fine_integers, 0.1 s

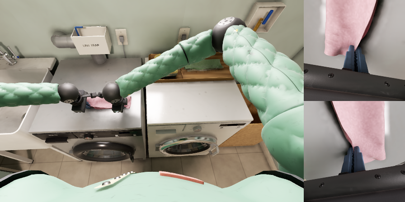R 564 176 16, 25 0 -97, 97 0 25, 2. L 563 371 19, 26 0 -96, -96 -1 -26, 3. Base. Head 0 56. Camera 134 6 724, 55 0 -83, 0 -100 0
56385,17617,1596,20872,20816,2662,202,56287,37113,1868,-20890,20727,-2811,338,0,0,0,12,9769

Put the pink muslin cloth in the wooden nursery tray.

56782,17611,2349,20738,20866,2740,0,56488,37204,2306,-20803,20661,-2805,0,6,-2,0,11,9767
